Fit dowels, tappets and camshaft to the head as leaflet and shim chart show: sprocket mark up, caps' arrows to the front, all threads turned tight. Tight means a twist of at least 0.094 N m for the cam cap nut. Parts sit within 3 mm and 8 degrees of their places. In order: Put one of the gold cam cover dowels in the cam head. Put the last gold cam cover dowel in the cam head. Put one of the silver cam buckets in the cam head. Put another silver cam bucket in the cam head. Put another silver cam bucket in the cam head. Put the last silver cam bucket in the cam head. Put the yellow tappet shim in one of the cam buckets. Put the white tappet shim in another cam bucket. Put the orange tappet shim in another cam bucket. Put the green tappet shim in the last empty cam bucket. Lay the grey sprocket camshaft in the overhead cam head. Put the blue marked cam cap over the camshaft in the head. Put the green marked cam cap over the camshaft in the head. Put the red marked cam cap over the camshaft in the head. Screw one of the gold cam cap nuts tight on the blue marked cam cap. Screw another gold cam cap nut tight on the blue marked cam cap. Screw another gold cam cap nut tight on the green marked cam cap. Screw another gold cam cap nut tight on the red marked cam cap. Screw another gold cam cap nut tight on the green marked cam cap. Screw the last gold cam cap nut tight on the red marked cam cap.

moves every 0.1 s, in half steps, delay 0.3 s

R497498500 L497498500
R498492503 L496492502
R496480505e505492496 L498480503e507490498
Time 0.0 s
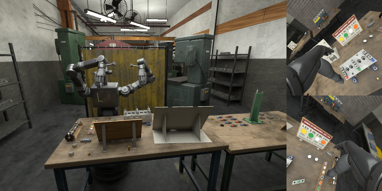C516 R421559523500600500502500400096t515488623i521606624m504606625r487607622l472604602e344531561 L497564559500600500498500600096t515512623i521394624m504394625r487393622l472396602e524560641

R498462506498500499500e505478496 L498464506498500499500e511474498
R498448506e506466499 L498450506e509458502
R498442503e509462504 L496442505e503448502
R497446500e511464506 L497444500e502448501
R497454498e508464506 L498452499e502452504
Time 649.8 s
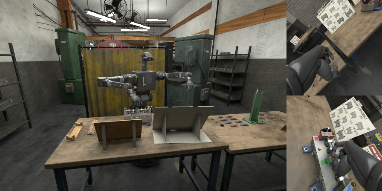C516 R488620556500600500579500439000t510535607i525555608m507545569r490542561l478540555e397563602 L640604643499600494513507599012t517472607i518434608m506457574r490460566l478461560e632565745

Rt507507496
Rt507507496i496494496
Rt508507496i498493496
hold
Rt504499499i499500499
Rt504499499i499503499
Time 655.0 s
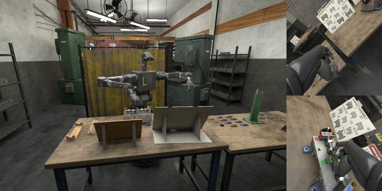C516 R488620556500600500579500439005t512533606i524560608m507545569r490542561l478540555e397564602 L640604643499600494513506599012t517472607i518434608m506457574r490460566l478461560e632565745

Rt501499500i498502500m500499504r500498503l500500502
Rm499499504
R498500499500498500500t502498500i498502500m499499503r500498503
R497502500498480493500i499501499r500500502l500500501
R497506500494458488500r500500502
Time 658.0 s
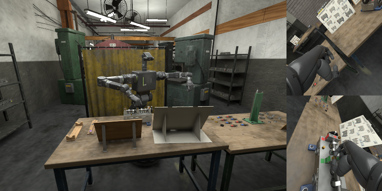C516 R488621556506600497592494461002t516534606i518558608m507545563r490541557l478542551e396563604 L640604643499600494513506599012t517472607i518434608m506457574r490460566l478461560e632565745

R499500502500542500500
R499500502500542500500
R499500502500540500500
R500500500500526500500
R500500500500512500500
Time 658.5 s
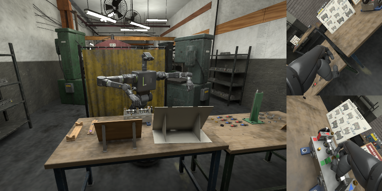C516 R487621556505600495572493431002t515535606i520558608m507545563r490543556l478542551e395562604 L640604643499600494513506599012t517472607i518434608m506457574r490460566l478461560e632565745

Rt507514491
hold
hold
Rt504508496i500491494
R500498500t500501500i500499500
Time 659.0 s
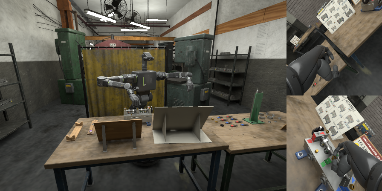C516 R487620556504600495560493420002t514535606i520558608m507545563r490543556l478542551e396563603 L640604643499600494513506599012t517472607i518434608m506457574r490460566l478461560e632565745

Rt500499500i501501500
R500496500500500500500t500498500i501502500
R500484500t500497501i500502500
R500468497t500497500i500503500
R500446497t501495500i499506500m500499504r500498502l500499501
R501430498t502496500i498505500m500498507r501497504l501498505
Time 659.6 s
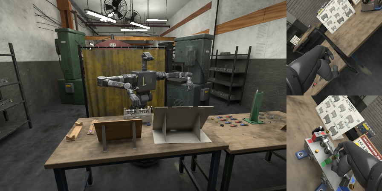C516 R487619556504600495560493421005t514532606i520561608m507545563r490543556l478542551e396563603 L640604643499600494513506599012t517472607i518434608m506457574r490460566l478461560e632565745

R501438498t503498500m500498507r500499506l500499504
R501454498m500500506r500500504l500499503
R501478498i499500499m500501505r500500502l500500502
R501492498r500500502
Rr500500502l501500502
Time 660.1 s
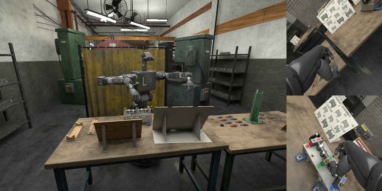C516 R487606556504600495560493420012t516528606i518566608m507543571r490541562l478540555e395562604 L640604643499600494513507599012t517472607i518434608m506457574r490460566l478461560e632565745

Rr500500502
Rr500500502l500500502
Rr500500502 B501502500
Rl500500501 B505509500
B510520500
B516530500
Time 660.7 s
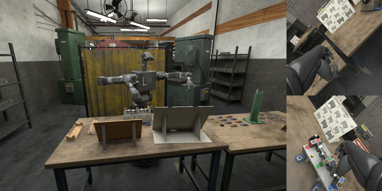C516 R487605556504600495560493420012t517528606i517566607m507544574r490540565l478540558e396562604 L640604643499600494513506599012t517472607i518434608m506457574r490460566l478461560e632565745

B520539500
B524547500
B527553500
B529555500
B531557500
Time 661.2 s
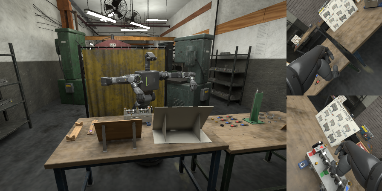C516 R504605557504600495560493420012t517528606i517566607m507544574r490540566l478540559e416562605 L656604644499600494513506599012t517472607i518434608m506457574r490460566l478461560e652565747

B530556499
B528555499
B526552500
B523545501
B520538500
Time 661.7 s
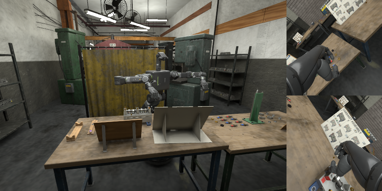C516 R538605560504600495560493420012t517528606i517566607m507544574r490540566l478540559e450562608 L691604647499600494513506599012t517472607i518434608m506457574r490460566l478461560e686565749

R494500498 B515528500
B510518500
B505509500
hold
hold
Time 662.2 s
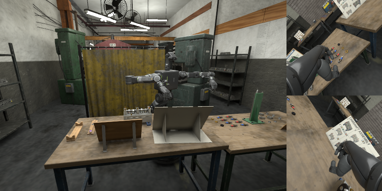C516 R563605562504600495560494420012t517528606i517566607m507544574r490540566l478540559e471562610 L715605649498600494513506599012t517472607i518434608m506457574r490460566l478461560e707565751

hold
hold
hold
hold
hold
